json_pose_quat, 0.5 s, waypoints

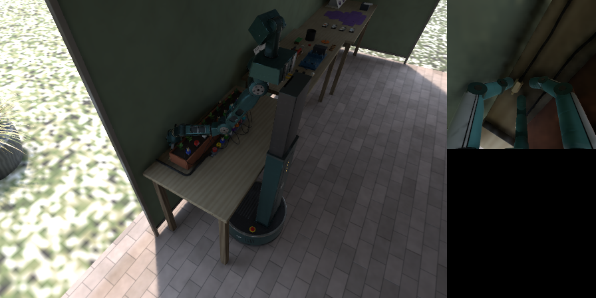R 582 211 841, 22 0 -97, -97 0 -22, 33, tips 0 -25 153, 21 12 152, -21 12 153. Base. Camera -397 1081 2154, 37 -57 -73, -85 -53 -1
{"arm": {"position": [0.582, 0.211, 0.841], "rotation": [0.080, -0.702, 0.703, -0.080], "gripper": 0.033, "thumb": [0.000, -0.025, 0.153], "index": [0.021, 0.012, 0.152], "middle": [-0.021, 0.012, 0.153]}, "base": [0.000, 0.000, 0.000]}

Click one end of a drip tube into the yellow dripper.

{"arm": {"position": [0.577, 0.211, 0.837], "rotation": [0.039, -0.706, 0.706, -0.043], "index": [0.022, 0.012, 0.152], "middle": [-0.022, 0.012, 0.153]}}
